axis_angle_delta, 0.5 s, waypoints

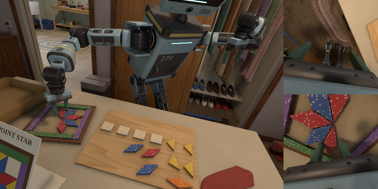R 110 -708 806, 1 0 -100, 23 -97 0, 42. L 406 149 1112, 0 0 -100, 0 -100 0, 110. Base. Camera 859 -741 1362, -69 49 -53, 52 85 11

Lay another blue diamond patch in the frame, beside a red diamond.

right position: 1.8 1.1 2.5; rotation: -0.10 0.04 -0.99 4.0; gripper: 4.9
base: 0.0 0.0 0.0
